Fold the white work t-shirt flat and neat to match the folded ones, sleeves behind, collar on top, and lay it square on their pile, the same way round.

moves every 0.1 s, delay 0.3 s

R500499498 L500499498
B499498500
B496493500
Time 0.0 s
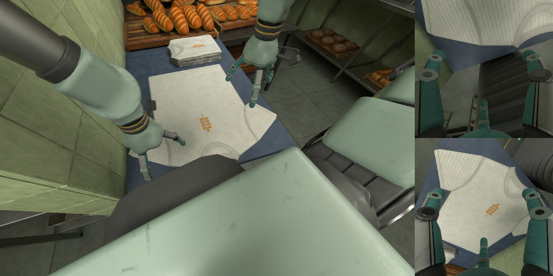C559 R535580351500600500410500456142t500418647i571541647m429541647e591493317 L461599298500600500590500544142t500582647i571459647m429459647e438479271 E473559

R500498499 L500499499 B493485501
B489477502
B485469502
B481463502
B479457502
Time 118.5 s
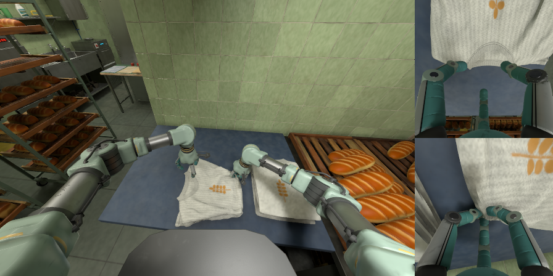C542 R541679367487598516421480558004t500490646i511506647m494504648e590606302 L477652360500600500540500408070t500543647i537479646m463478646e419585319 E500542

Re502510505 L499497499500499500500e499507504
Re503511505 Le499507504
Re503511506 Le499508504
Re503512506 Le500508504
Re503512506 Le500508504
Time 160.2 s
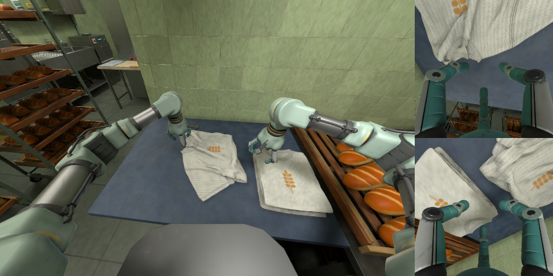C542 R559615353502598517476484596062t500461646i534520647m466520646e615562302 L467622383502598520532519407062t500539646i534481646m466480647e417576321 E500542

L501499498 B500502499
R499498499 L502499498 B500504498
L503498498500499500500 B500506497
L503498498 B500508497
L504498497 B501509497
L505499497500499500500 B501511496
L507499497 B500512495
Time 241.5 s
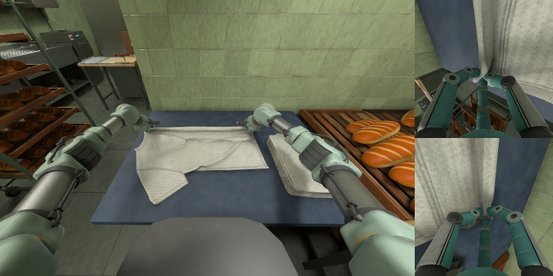C542 R563634420500582558547449572003t500491647i511507646m495506648e584581318 L410634421500582557547551428001t500504647i513492647m496495649e405577316 E500542

hold
hold
R500498499t500516491m521485483 L501497499t500482489i479512487m524516481
R500497500t500506495i490494492m510491490 L501496500t500494494i488507492m513510489
R500496502t500485500i508504499m488504498 L501495502501501500500t500516499i506496498m489496497
R501496503501500500500t500473500i521512500m473513499 L500495502t500532500i519489500m472486498
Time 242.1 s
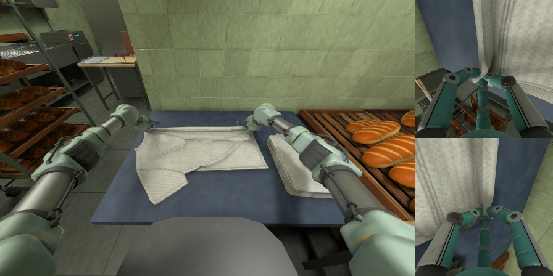C542 R563633420500582558547449572003t500491647i511507646m495506648e584580318 L410634420500582557547551428001t500504647i513492647m496495649e405578316 E500542

R500496503t500471501i524514502m470516500 L500495502501500500500t500530500i522486501m471484499
R499496502501500500500t500479500m478513501 L501495502t500523500m476486500
R499495503502500500500t500491500i509505501m490506500 L502495503502500500500t500509499i508495500m489493499
R500496503t500495500 L502495503t500504500i502499500m496498500
R500496504502500500500 L501495503502500500500t500502500
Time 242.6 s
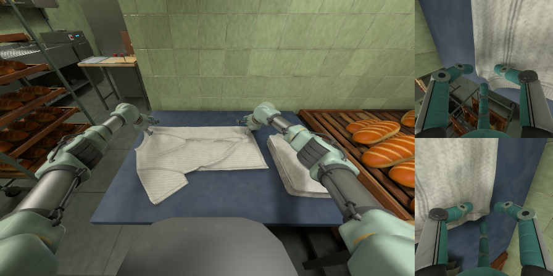C542 R563632422500581558547449572057t500463646i531518647m469518647e582579319 L410633422500581558547551428055t500535647i532481647m470483647e407577317 E500542

R500496503 L501495503502500500500
R500496503502500500500 L501496503t500500501
R500496503i500500499 L501496503502500500500t500499500
R500496503502500500500t500501500 L501496502t500499500
R500496503t500502500 L500496501502500500500
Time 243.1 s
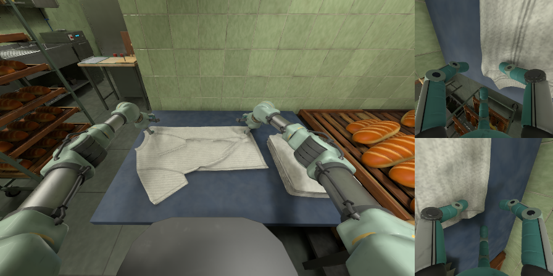C542 R563631425500580560547447570064t500459646i534520647m466520647e580579320 L410631425500580560546553429063t500540647i534480647m466481647e410576319 E500542

R500496502502501500500 L501496501
R500496502502501500500 L501495501502500500500
R500496501t500501500 L501496500
R501495500 L501495499
R500488500501500500500 L502488498
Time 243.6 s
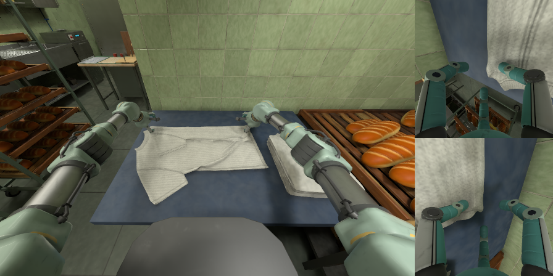C542 R563630427500578562548445569063t500460646i534520646m466520647e578578321 L410631427501579562547554430062t500539647i534480647m466481647e413575320 E500542

R500481499 L501480497
R500475497 L500473495
R500472494499500500500 L501471493
R500469490497500500500 L501469488498500500500
R500468485495500500500 L501468483495500500500e486483497
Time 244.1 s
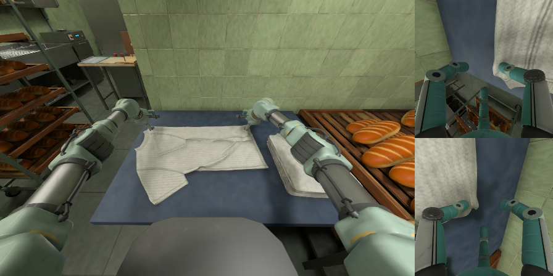C542 R563625428500578563548444568063t500461646i534520646m466520647e578576321 L410625429501578563546555431062t500539647i534480647m466481647e413572320 E500542

R501472479494500500500 L501470478493500500500
R500475476493500500500 L501474475493500500500
R502479473493500500500 L502478473493500500500
R501480473492500500500 L503480472493500500500
R502481471492500500500e513488496 L504482471492500500500
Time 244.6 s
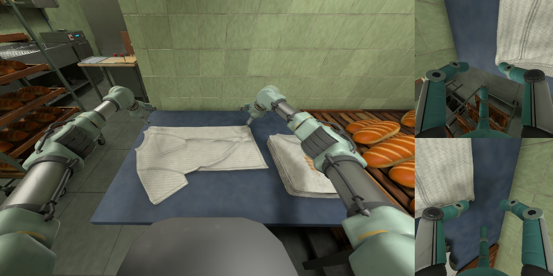C542 R563612421501582557547449572063t500461646i534520646m466520647e584570320 L411612422500582557546550427062t500539647i534480647m466481647e403566317 E500542

R502482469492500500500e513487497 L505483469492500500500
R503484467492500500500e516490493 L506484467492500500500
R503485465492500500500e516490493 L508484465492500500500
R504487464492500501500 L508486464491500500500
R504488463492500500500 L508488464491500500500
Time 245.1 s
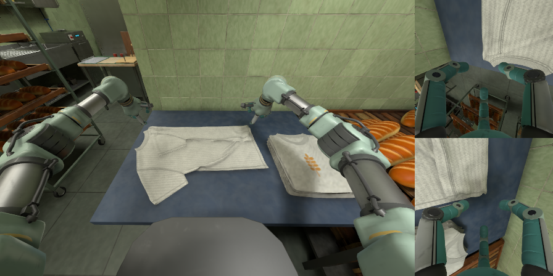C542 R563604408501588547547458577063t500461646i534520646m466520647e593565317 L412605408500588547546542422062t500539647i534480647m466481647e394562312 E500542

R504490463492500500500 L509490463492500500500
R504492463492500500500 L509492463492500500500
R505494464492500501500 L509493464493500500500
R505495465492500500500 L509495466493500499500
R504496467493500500500 L509496467493500500500
